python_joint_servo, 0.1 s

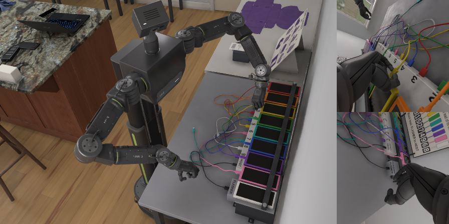R joints 88 82 -122 132 32 -31 18, 405 -264 140, 28 -20 -94, 59 81 0, 16, tips 14 20 90, 14 59 91, 5 37 62, -8 33 56, -18 33 50. L joints 83 74 -116 100 125 -35 -98, 445 315 99, 28 3 -96, -2 100 3, 3, tips 16 -27 91, 15 -48 92, 6 -38 52, -9 -36 46, -19 -35 42. Torso joints 860. Base. Camera 918 -864 1370, -49 51 -71, 79 60 -11
right.servo_j([1.531, 1.434, -2.126, 2.298, 0.558, -0.547, 0.315])
right.gripper.move(0.016)
right.move_thumb(0.014, 0.020, 0.090)
right.move_index(0.014, 0.059, 0.091)
right.move_middle(0.005, 0.037, 0.062)
right.move_ring(-0.008, 0.033, 0.056)
right.move_little(-0.018, 0.033, 0.050)
left.servo_j([1.450, 1.294, -2.031, 1.742, 2.186, -0.607, -1.706])
left.gripper.move(0.003)
left.move_thumb(0.016, -0.027, 0.091)
left.move_index(0.015, -0.048, 0.092)
left.move_middle(0.006, -0.038, 0.052)
left.move_ring(-0.009, -0.036, 0.046)
left.move_little(-0.019, -0.035, 0.042)
torso.move(0.860)
base.move(0.000, 0.000, 0.000)

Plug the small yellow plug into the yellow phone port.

right.servo_j([1.531, 1.431, -2.125, 2.296, 0.559, -0.547, 0.316])
right.move_little(-0.018, 0.033, 0.049)
left.servo_j([1.455, 1.282, -2.036, 1.722, 2.181, -0.618, -1.667])
left.gripper.move(0.000)
left.move_thumb(0.016, -0.042, 0.083)
left.move_index(0.018, -0.034, 0.082)
left.move_ring(-0.009, -0.036, 0.047)
left.move_little(-0.018, -0.035, 0.043)
